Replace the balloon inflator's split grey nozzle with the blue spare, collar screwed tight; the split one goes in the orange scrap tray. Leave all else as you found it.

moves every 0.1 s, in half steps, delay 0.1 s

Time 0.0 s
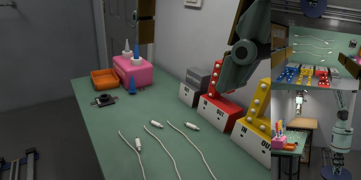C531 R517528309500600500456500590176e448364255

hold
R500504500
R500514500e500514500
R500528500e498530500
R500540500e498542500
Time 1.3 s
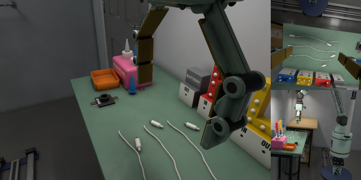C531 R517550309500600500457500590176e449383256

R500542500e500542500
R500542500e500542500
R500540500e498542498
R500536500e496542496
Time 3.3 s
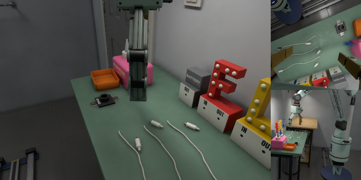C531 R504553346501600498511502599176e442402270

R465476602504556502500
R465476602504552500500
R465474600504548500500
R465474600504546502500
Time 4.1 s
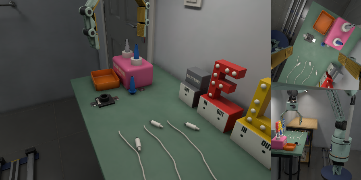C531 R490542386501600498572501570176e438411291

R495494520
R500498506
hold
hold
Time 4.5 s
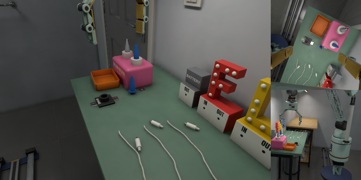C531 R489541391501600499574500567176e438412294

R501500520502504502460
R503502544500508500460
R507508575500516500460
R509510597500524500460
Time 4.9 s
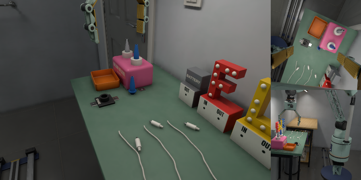C531 R489541396500600500577500564165e439414297

R511510609500532500460
R508512611502534500460
R509514607502534498460
R509522599504530498460
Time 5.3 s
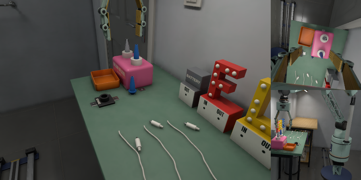C531 R491542419499600498589501545107e443428314

R505544577504524498466
R505562546504520498500
R502574524
R501570508504504498500
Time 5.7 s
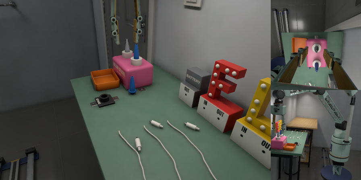C531 R492552433500600498596501529066e446442328

R500558500
R500544500
R500524500502500500500
hold
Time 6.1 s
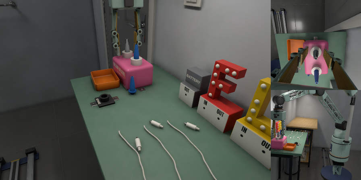C531 R492564433500600499596500528066e447445330

hold
hold
R500504500500500500488
R500508498500500500470
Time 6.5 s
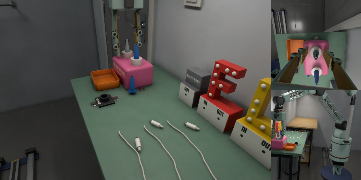C531 R492564433500600500596500528066e447445330

hold
hold
hold
hold
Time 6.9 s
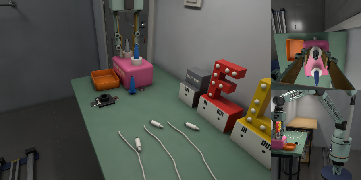C531 R493565433500600500596500528044e447445330

hold
R500500500500498500500
R500500500500482500500
R500500500500462500500
R500498500500442500500
R500498500500428500500
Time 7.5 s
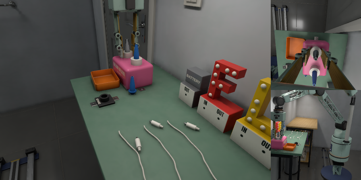C531 R493565433500600500591500541044e447445330

R500498500500422500500
R500498500500422500500
R500498500500420500500
R500498500500420500500
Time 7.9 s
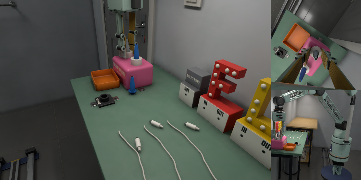C531 R493565433500600500556500583044e447445330

R500498500500420500500
R500498500500420500500
R500498500500420500500
R500498500500422500500
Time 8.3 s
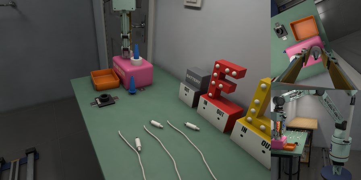C531 R493565433500600500500500600044e447445330

R500498500500422500500
R500498500500420500500
R500498500500420500500
R500498500500420500500
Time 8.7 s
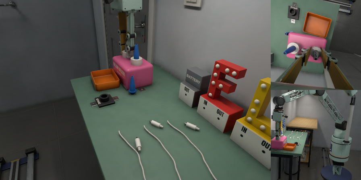C531 R493565433500600500445500583044e447445330

R500498500500420500500
R500498500500420500500
R500498500500420500500
R500498500500420500500
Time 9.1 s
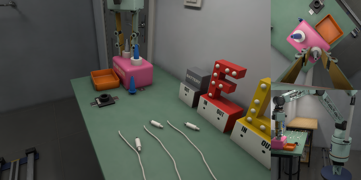C531 R493565433500600500408500538044e447444330

R500498500500422500500
R500498500500422500500
R500498500500420500500
R500498500500420500500
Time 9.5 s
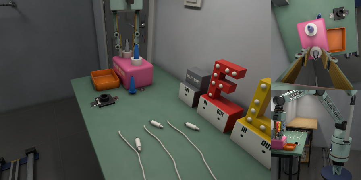C531 R493565433500600500402500481044e447444329

R500498500500420500500
R500498500498420500500
R500498500498422500500
R500498500500422500500
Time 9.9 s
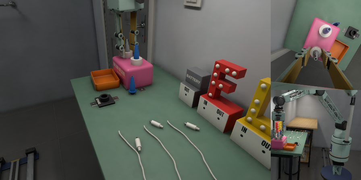C531 R493565433500600500430500429044e447444329

R500498500500420500500
R500498500500420500500
R500498500500420500500
R500498500498420500500
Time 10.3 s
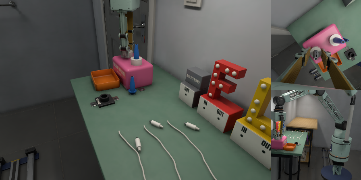C531 R493565433500600500481500402044e447444329

R500498500498420500500
R500498500500426500500
R500498500500454500500
R500500500500484500500
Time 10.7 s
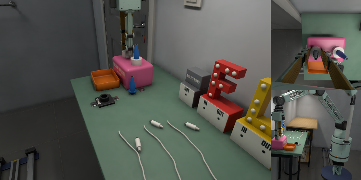C531 R493565433500600500537500407044e447444329

hold
hold
R500500500498500500510
hold
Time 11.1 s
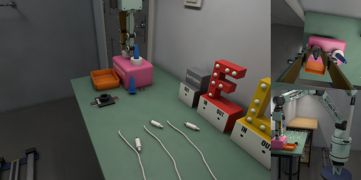C531 R493565433500600500544500410044e447444329

hold
hold
R500500500500502500500
R500500500500518500500
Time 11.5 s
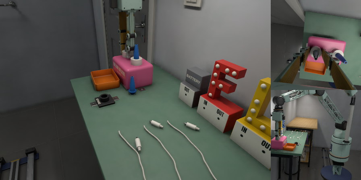C531 R493565433500600500544500410054e447445330

R500498500500538500500
R500498500500558500500
R500500500500574500500
R500500500500582500500
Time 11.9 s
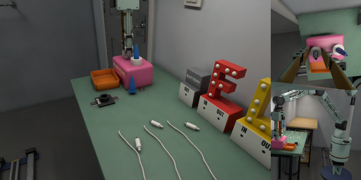C531 R493564433500600500513500401054e447445330

R500500500500584500500
R500500500500582500500
R500500500500582500500
R500500500500582500500
